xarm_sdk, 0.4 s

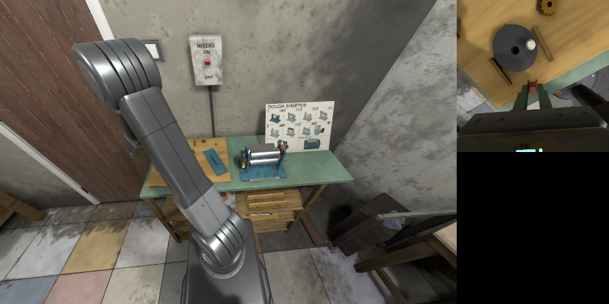R 403 243 61, 0 0 -100, -45 -89 0, 20. Base. Head -5 44. Camera -88 -6 684, 71 -7 -70, -9 -100 0
arm.set_servo_cartesian([403.0, 243.2, 61.1, -179.9, -0.1, -26.7])
arm.set_gripper_position(151)
base.move(0.0, 0.0, 0.0)
head.move(-5.3, 44.4)

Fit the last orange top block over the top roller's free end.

arm.set_servo_cartesian([407.4, 206.1, 86.6, -179.9, 0.1, -41.1])
arm.set_gripper_position(0)
